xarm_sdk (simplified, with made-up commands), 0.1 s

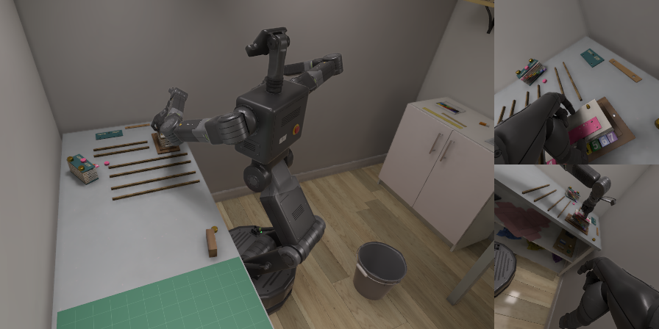R 324 -382 966, 0 0 -100, 64 77 0, 59, tips 15 -4 124, 15 97 125, 6 43 74, -10 40 66, -22 39 59. L 603 58 898, 8 -17 -98, -49 -86 11, 33, tips 15 -14 112, 15 -80 114, 6 -44 65, -10 -42 57, -22 -41 52. Base. Camera -594 1000 1811, 45 -66 -61, -80 -60 6
right.set_servo_cartesian([323.8, -382.2, 966.2, 179.9, -0.2, 139.9])
right.set_gripper_position(525)
right.move_thumb(14.8, -3.9, 124.5)
right.move_index(15.1, 97.3, 125.0)
right.move_middle(6.3, 43.4, 74.1)
right.move_ring(-9.8, 40.3, 65.8)
right.move_little(-21.6, 39.0, 59.3)
left.set_servo_cartesian([603.0, 58.2, 898.2, 173.5, -8.7, -28.8])
left.set_gripper_position(294)
left.move_thumb(14.9, -13.9, 111.7)
left.move_index(15.1, -79.8, 113.7)
left.move_middle(6.4, -44.4, 64.8)
left.move_ring(-10.1, -42.1, 57.2)
left.move_little(-21.7, -41.3, 52.4)
base.move(0.0, 0.0, 0.0)

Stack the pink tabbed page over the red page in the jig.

right.set_servo_cartesian([323.9, -382.1, 966.3, 179.9, -0.2, 139.9])
right.move_thumb(14.8, -3.8, 124.5)
right.move_index(15.1, 97.5, 125.0)
right.move_middle(6.4, 43.5, 73.8)
right.move_ring(-9.9, 40.1, 65.3)
right.move_little(-21.4, 39.0, 59.5)
left.set_servo_cartesian([603.5, 58.1, 899.2, 173.5, -8.8, -28.8])
left.set_gripper_position(314)
left.move_thumb(14.9, -11.9, 115.6)
left.move_index(15.1, -81.8, 117.7)
left.move_middle(6.4, -44.5, 64.8)
left.move_ring(-10.6, -41.5, 57.6)
left.move_little(-21.1, -40.4, 53.2)
